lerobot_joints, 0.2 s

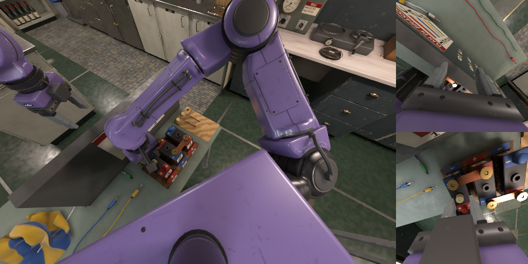R joints 123 5 66 113 -44 -72 94, 327 58 173, 0 0 -100, 34 -94 0, 34. L joints 116 47 81 98 -30 -120 -27, 501 200 323, 0 0 -100, 88 -48 1, 66. Torso joints 819. Base. Head -27 62. Camera 107 -28 666, 42 -22 -88, -46 -89 0
{"right_j1.pos": 122.8, "right_j2.pos": 4.8, "right_j3.pos": 66.0, "right_j4.pos": 112.5, "right_j5.pos": -44.0, "right_j6.pos": -71.7, "right_j7.pos": 93.9, "right_grip.pos": 37, "left_j1.pos": 116.3, "left_j2.pos": 46.6, "left_j3.pos": 80.7, "left_j4.pos": 97.5, "left_j5.pos": -30.0, "left_j6.pos": -120.3, "left_j7.pos": -26.8, "left_grip.pos": 70, "t1.pos": 819.1, "forward.pos": 0.0, "left.pos": 0.0, "turn_left.pos": 0.0, "pan.pos": -27.5, "tilt.pos": 61.9}

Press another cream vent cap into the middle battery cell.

{"right_j1.pos": 123.7, "right_j2.pos": 13.2, "right_j3.pos": 66.3, "right_j4.pos": 112.1, "right_j5.pos": -40.7, "right_j6.pos": -78.0, "right_j7.pos": 86.3, "right_grip.pos": 41, "left_j1.pos": 116.3, "left_j2.pos": 46.4, "left_j3.pos": 80.7, "left_j4.pos": 97.2, "left_j5.pos": -29.9, "left_j6.pos": -120.3, "left_j7.pos": -26.8, "left_grip.pos": 70, "t1.pos": 818.4, "forward.pos": 0.0, "left.pos": 0.0, "turn_left.pos": 0.0, "pan.pos": -27.5, "tilt.pos": 61.9}
